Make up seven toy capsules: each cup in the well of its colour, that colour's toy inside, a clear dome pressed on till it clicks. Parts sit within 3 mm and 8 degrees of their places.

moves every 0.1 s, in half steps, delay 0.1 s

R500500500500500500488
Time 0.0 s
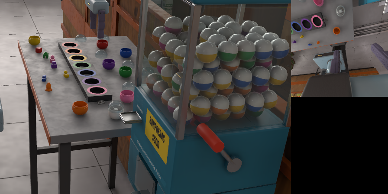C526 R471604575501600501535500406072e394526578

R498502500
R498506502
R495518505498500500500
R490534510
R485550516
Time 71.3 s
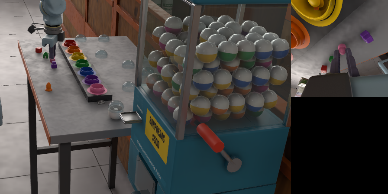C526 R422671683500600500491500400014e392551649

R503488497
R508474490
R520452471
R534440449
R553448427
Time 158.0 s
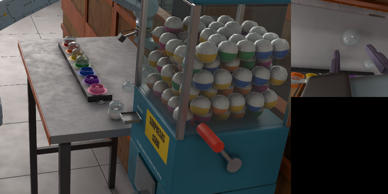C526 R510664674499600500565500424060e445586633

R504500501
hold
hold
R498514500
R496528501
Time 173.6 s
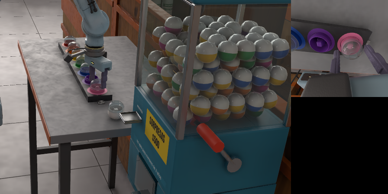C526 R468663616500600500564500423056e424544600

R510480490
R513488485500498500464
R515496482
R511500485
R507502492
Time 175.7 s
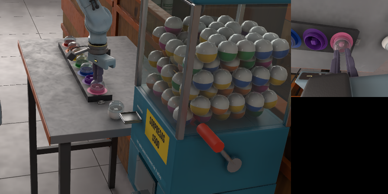C526 R472661612501600500564499423013e425544598

R500524500
R500510500
R500496500500498502500
R504482499
R522480497e498496502
R542490495500500500540e515510503
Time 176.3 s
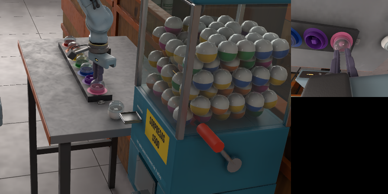C526 R472658612500600500565500424013e424543598

R570500493500500500540
R590502488500500500540
R602502488500500500537
R608504488
R608506486
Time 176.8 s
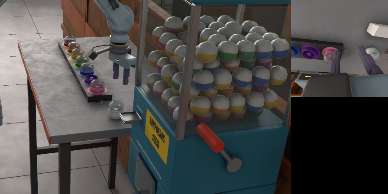C526 R494658610500600500565500424057e437554596

R608512486
R606518487
R608522486500502500500
R596520489
R580516490
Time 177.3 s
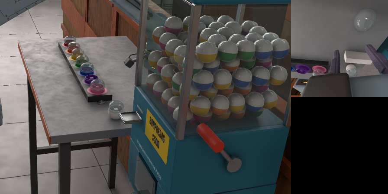C526 R523662606499600500565501424059e453576595

R552510493
R530506495
hold
R502500500
hold
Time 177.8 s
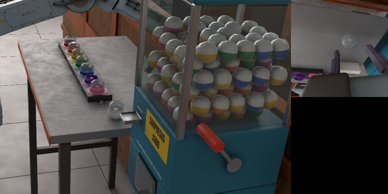C526 R533664605500600500565500424059e458584595

hold
R500514502
R498528502
R498534502
R498532500
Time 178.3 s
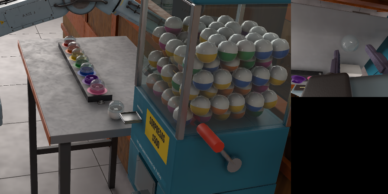C526 R533668605500600500564500424059e458586595

R500530500
R500526500
R503516497
R505512493
hold
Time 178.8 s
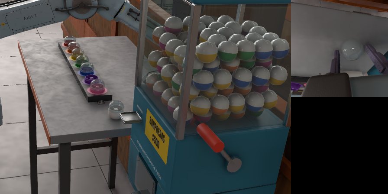C526 R534674605500600500564500424059e460590595

hold
hold
R500500500500500500488
hold
hold
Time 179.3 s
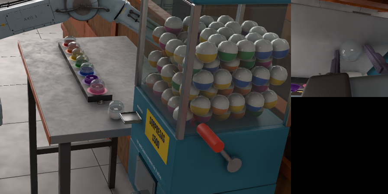C526 R534675604500600500564500424051e460590595

hold
hold
R500500500500500500496
hold
hold
R493488504
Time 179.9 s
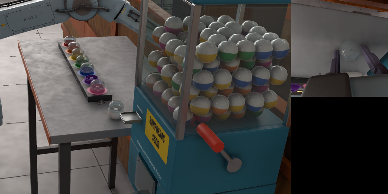C526 R534675604500600500564500424049e460590595

R481474508
R455448520
R429430530
R402420540
R391434545
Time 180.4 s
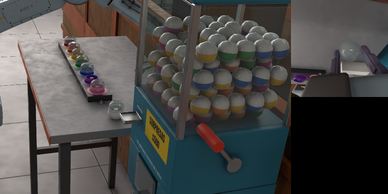C526 R524664608500600500564500423049e453575596

R386460548
R382482551
R386496548500498500500
R384500548
R385500546
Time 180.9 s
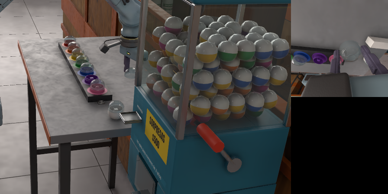C526 R491655622501600500565500424049e430549603

R388504548
R401520543
R418534535
R446534522
R470526511
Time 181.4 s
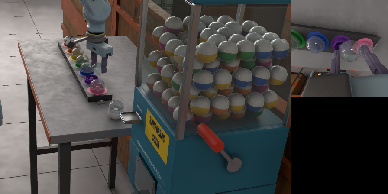C526 R464660633500600500565500424049e420544611

R491514504
hold
hold
hold
R500508500
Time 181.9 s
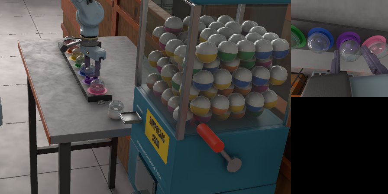C526 R462662634500600500565500424049e421544611

R500514500
R500516500
R500516500
R500512500
R502508500
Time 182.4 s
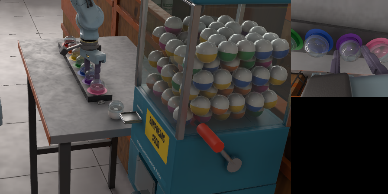C526 R462666634500600500565500424049e423546613

hold
R500504500500500500510
R500504500500500500507
hold
hold
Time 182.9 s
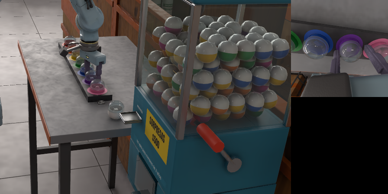C526 R462667634500600500565499424056e423547613

hold
R498498502
R497498503
hold
hold
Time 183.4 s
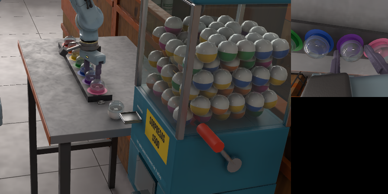C526 R462666634500600500565500424056e423546613

hold
R500486500
R500472500
R502468498
R505474495500500502471
R508480490
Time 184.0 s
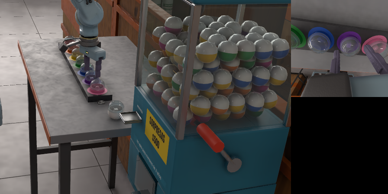C526 R462661634500600500565500424056e420543611

R511488485500500500463
R513496485
R513502485
R508502492
hold
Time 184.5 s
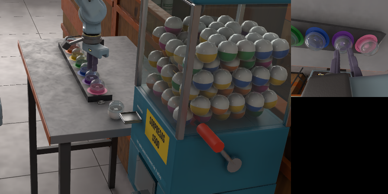C526 R465659630500600500565500424018e420543608

R500500500
R500500500500500500495
hold
hold
hold
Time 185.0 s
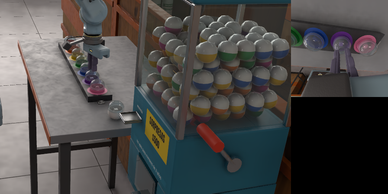C526 R465659630500600500565500424013e420543608

R500502500
R500508500
R500514500
R500518500
R500522500
R500530500
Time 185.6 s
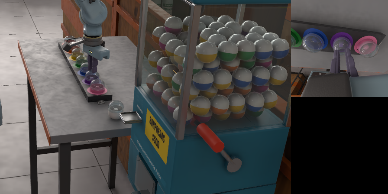C526 R465660630501600500565500424013e421544609

R500536500
R500536498
hold
hold
R500524498
R500510498
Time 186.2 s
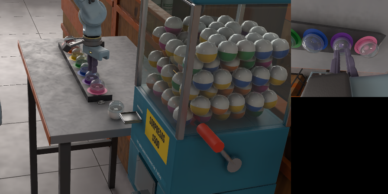C526 R465661630501600500565499424013e422544609

R500478498
R495444497
R484418493
R468410487500500500540
R447416475500500500540
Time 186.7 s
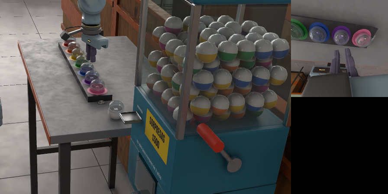C526 R462645629500600500565500424013e410536604

R431424468500500500540
R431448468500500500540
R439474473498500502538
R459490480
R479498490500500500500
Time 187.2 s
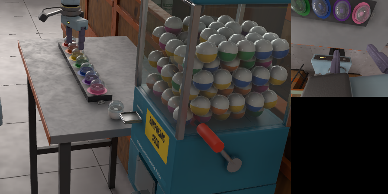C526 R446633622500600500564500424070e392528596

hold
R498500500
hold
hold
hold
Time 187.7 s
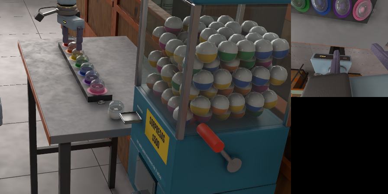C526 R445633621500600500564500423072e390527595

hold
hold
hold
hold
hold
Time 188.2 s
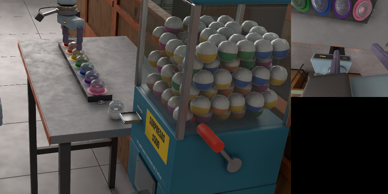C526 R445633621500600500564500424072e390527595

done
